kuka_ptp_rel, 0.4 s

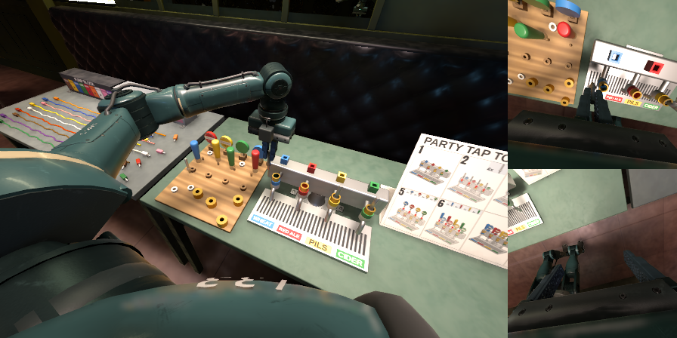R joints 9 111 12 121 -61 97 -147, 309 -368 384, 0 0 -100, 0 -100 0, 110. L joints 75 45 -72 94 80 -98 53, 496 235 203, 0 1 -100, 11 -99 -1, 9. Torso joints 436. Base. Head 32 45. Camera 99 43 586, 60 37 -71, 52 -85 0

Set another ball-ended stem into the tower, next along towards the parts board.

R: PTP_REL {A1 -0.04, A2 0.07, A3 0.07, A4 -0.02, A5 0.06, A6 0.00, A7 0.00}
L: PTP_REL {A1 3.53, A2 -12.59, A3 -0.87, A4 -3.24, A5 0.53, A6 -2.98, A7 9.36}
L: GRIP(0.0)
